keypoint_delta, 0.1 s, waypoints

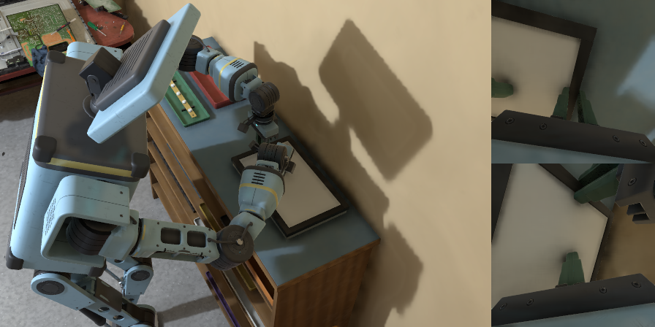R 151 1320 1191, 26 81 52, 35 -58 73, 0. L 80 1322 1287, 1 100 -1, -48 1 87, 17. Camera 1364, 2 74 68, 100 -2 0

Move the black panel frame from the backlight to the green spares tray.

R500510503498506491502502498 L500488498509500486492500516
